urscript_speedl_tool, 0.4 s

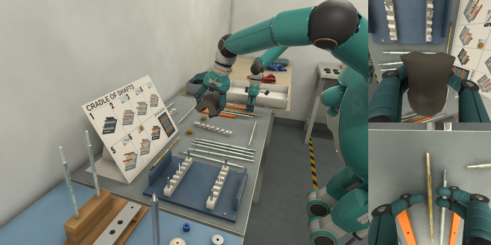R 376 532 1254, -7 99 -15, -37 -16 -91, 20, tips 0 -19 130, 12 18 130, -12 18 130. L 85 338 800, -25 96 10, -89 -27 37, 27, tips 0 23 146, 12 -21 147, -12 -20 147. Base. Camera 554, 0 43 90, 100 -1 0

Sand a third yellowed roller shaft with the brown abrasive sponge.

speedl(in_tool([-0.001, -0.022, 0.048, 0.01, 0.01, 0.00]), a=5) # right
rq_move(215) # right
set_thumb([0.000, 0.000, 0.000]) # right
set_index([0.000, 0.000, 0.000]) # right
set_middle([0.000, 0.000, 0.000]) # right
speedl(in_tool([0.000, 0.000, 0.000, 0.00, 0.00, 0.00]), a=5) # left
rq_move(208) # left
set_thumb([0.000, 0.000, 0.000]) # left
set_index([0.000, 0.000, 0.000]) # left
set_middle([0.000, 0.000, 0.000]) # left
set_base([0.000, 0.000, 0.000])
